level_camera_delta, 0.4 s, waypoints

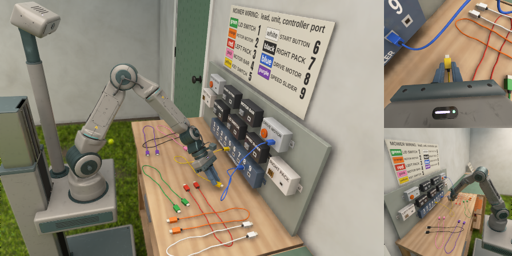R 153 704 826, 55 75 -37, -55 -1 -83, 17. Base. Camera 1562, 4 48 88, 100 -7 0

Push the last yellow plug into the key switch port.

R421410509507490513483 B500500500
